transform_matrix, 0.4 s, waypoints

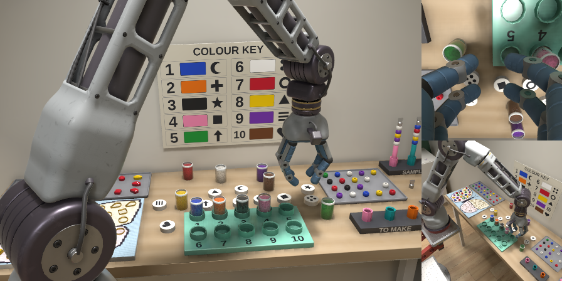R 607 -442 113, 0 -2 -100, 3 100 -2, 26, tips 18 -21 147, 18 21 147, -18 21 146, -18 -21 147. Camera -156 -170 537, 92 -8 -39, -10 -99 -3
matrix: -1.000 0.031 0.000 0.607 0.031 0.999 -0.017 -0.442 -0.001 -0.017 -1.000 0.113; gripper: 0.026; thumb: 0.018 -0.021 0.147; index: 0.018 0.021 0.147; middle: -0.018 0.021 0.146; ring: -0.018 -0.021 0.147

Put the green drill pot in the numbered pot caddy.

matrix: -1.000 0.031 -0.001 0.599 0.031 0.999 -0.010 -0.505 0.000 -0.010 -1.000 0.077; gripper: 0.024; index: 0.018 0.021 0.146; middle: -0.018 0.020 0.146
